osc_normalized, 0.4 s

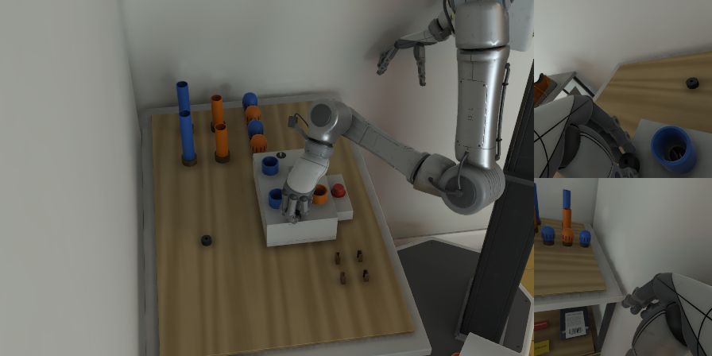R 274 -204 900, 5 33 -94, 99 -11 1, 104, tips 9 -10 133, 25 112 135, 7 113 135, -11 113 131. L 355 408 899, 1 0 -100, -12 -99 0, 14, tips 16 -35 134, 26 -65 136, 7 -65 134, -11 -44 64. Base. Camera -49 1509 2079, 29 -68 -68, -92 -39 -1

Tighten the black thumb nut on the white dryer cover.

[0.000, 0.000, 0.000, 0.000, 0.000, 0.000, -1.00, 0.000, 0.000, 0.000, 0.000, 0.000, 0.000, 0.000, 0.000, 0.000, 0.000, 0.000, 0.000, 0.000, 0.000, 0.000, 0.004, 0.002, -0.420, 1.00, 0.000, 0.000, 0.000, 0.000, 0.000, 0.000, 0.000, 0.000, 0.000, 0.000, -0.010, -0.011, 0.000, 0.000, 0.000]
